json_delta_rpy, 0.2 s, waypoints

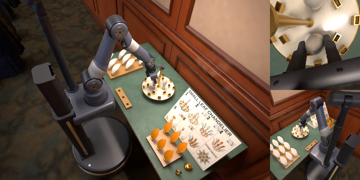R 502 -58 131, 27 -8 -96, -30 -95 0, 34. Base. Camera -55 -752 1096, 31 55 -78, 88 -48 1

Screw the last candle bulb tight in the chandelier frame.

{"arm": {"position": {"x": 0.9, "y": 1.2, "z": 0.1}, "rotation": {"roll": 0.3, "pitch": -0.1, "yaw": -36.7}, "grip": 0.19}, "base": {"forward": 0.2, "left": -0.4, "turn_left": 0.0}}
